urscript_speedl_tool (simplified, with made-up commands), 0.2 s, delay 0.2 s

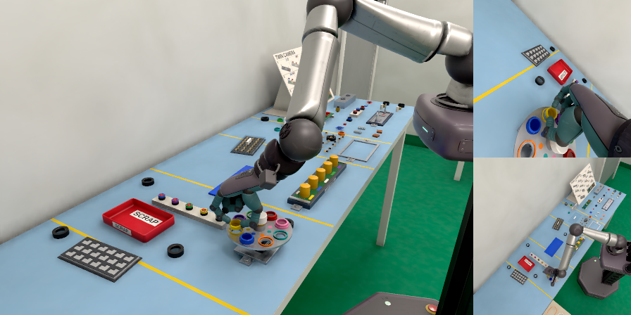R -3 450 664, -3 100 2, -93 -4 37, 11, tips 18 28 107, 18 64 109, 7 44 64, -10 42 56, -22 42 51. Base. Camera 517, 0 41 91, 100 0 0

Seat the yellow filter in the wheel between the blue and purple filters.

speedl(in_tool([0.003, -0.008, 0.006, 0.09, 0.50, 0.02]), a=5)
rq_move(255)
set_thumb([0.006, 0.022, -0.009])
set_index([0.007, -0.026, -0.017])
set_middle([0.000, 0.000, 0.000])
set_ring([-0.001, 0.006, -0.002])
set_little([0.000, 0.000, 0.000])
set_base([0.000, 0.000, 0.00])
